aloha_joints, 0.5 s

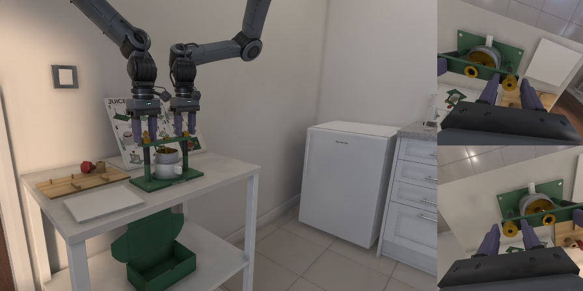R joints 32 27 -81 102 -78 -53 158, 249 -82 160, 0 0 -100, 5 100 0, 45. L joints 75 7 -138 106 -45 -26 -171, 252 76 159, 0 0 -100, -9 100 0, 45. Torso joints 747. Base. Camera -475 495 334, 68 -70 -24, -72 -70 1
[1.317, 0.123, -2.400, 1.849, -0.780, -0.454, -2.976, 0.48, 0.563, 0.465, -1.405, 1.780, -1.366, -0.924, 2.755, 0.48, 0.747, 0.000, 0.000, 0.000]

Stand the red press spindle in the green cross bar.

[1.363, 0.239, -2.300, 1.937, -0.872, -0.448, -2.618, 0.61, 0.814, 0.502, -1.637, 1.940, -1.378, -0.770, 2.565, 0.64, 0.748, 0.000, 0.000, 0.000]
